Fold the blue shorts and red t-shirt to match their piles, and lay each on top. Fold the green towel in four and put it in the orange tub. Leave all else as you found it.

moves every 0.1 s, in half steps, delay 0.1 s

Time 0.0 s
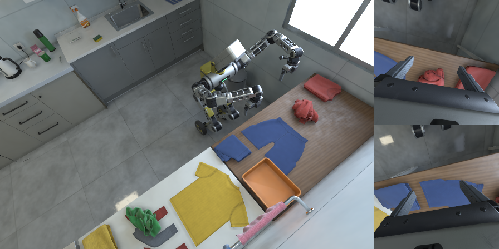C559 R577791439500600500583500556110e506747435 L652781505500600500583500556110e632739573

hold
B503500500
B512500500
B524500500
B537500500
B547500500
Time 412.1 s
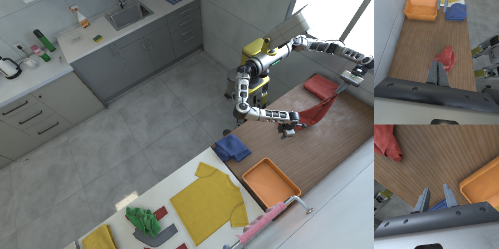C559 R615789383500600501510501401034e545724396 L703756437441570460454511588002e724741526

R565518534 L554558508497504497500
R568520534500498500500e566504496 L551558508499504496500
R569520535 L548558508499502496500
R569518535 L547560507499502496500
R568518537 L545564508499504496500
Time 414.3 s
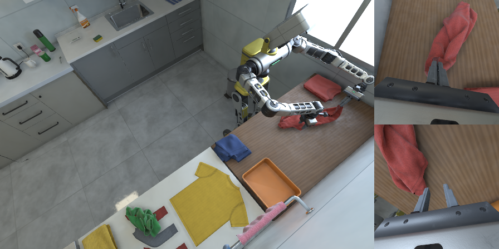C559 R659801406500600500514500401034e589732400 L736804443444574463463519591002e719753517

R513520510500488500500
R516524510500486500500
R517526511500484500500
R520528514500482500497
R521530513500482500500
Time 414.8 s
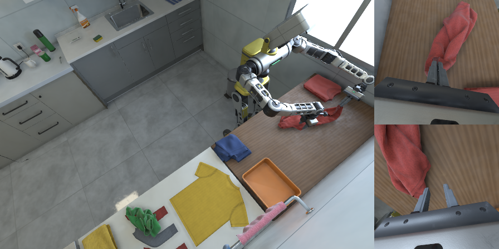C559 R663807408500600500524500403034e593735403 L736804443444574463463519591002e719753517

R521532516500482500500
R521532516500480500500
R523532514500480500500
R523532514500482500500
R521530516499482499500
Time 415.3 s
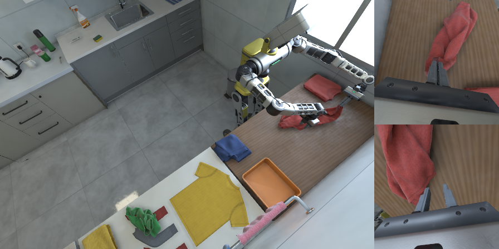C559 R668814412500600500539500408031e599740408 L736804443444574463463519591002e719753517

R518528513499484499500
R516524510500486500500
R513520510501488499500
R511514508501490499500
R507508504500494500500
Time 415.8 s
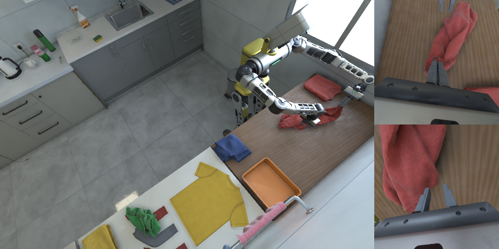C559 R673822415500600500553500415031e605744413 L736804443444574463463519591002e719753517

R503504503
hold
hold
R501506501
R503514500
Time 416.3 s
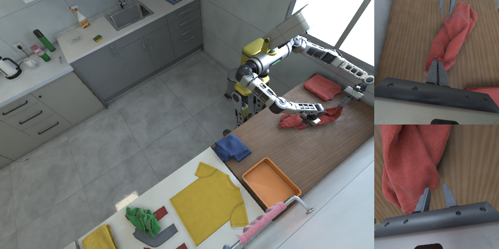C559 R674823416500600500556500417031e606745414 L736804443444574463463519591002e719753517

R501520501
R501522501
R503524503
R503526503
R503526503
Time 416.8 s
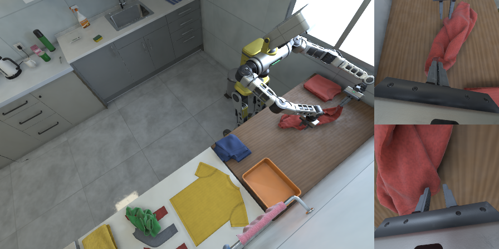C559 R675829417500600500556500417031e607748416 L736804443444574463463519591002e719753517

R501522501
R501518501
R501514501
R501508501
hold
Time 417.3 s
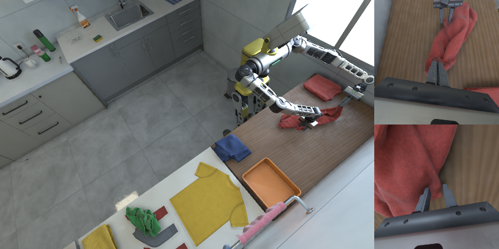C559 R675834417500600500556500417031e609751419 L736804443444574463463519591002e719753517

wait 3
R500502500
hold
R500504500
R500504500500500500496
hold
R499500501500500500496
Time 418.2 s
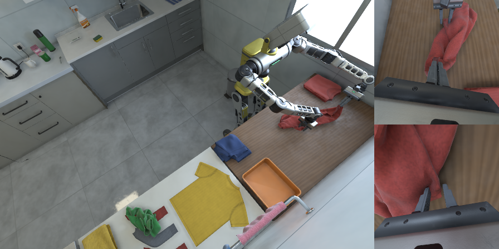C559 R675835417500600500556500417027e609752419 L736804443444574463463519591002e719753517

R497502503500500500494
R499502501500500500492
R500504503
R499504504500500500497
R497506503
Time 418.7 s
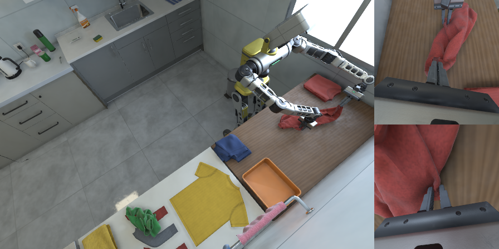C559 R675835418500600500556500417015e609752419 L736804443444574463463519591002e719753517

R497504503500500500497
hold
R497504503500500500497
hold
R497504503
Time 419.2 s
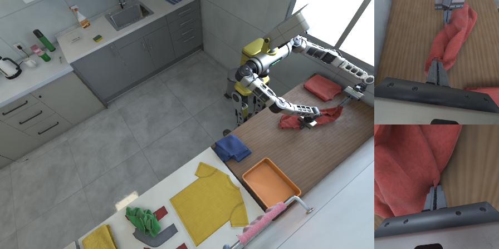C559 R675836418500600500556500417004e608752419 L736804443444574463463519591002e719753517

R496504504
hold
hold
hold
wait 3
R494488500500500500500 L497486500501498501500
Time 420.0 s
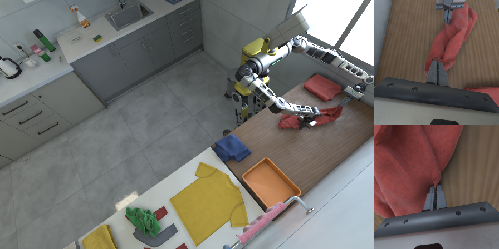C559 R674836419500600500556500417004e608752418 L736804443444574463463519591002e719753517

R489470497501500499500 L492472500501496501500
R486454492 L487460501501496504500
R484446490503500497500 L486456503503496506500
R483440489 L484450501503496506500e510480521
R482438487503500497500 L484448501503494506500
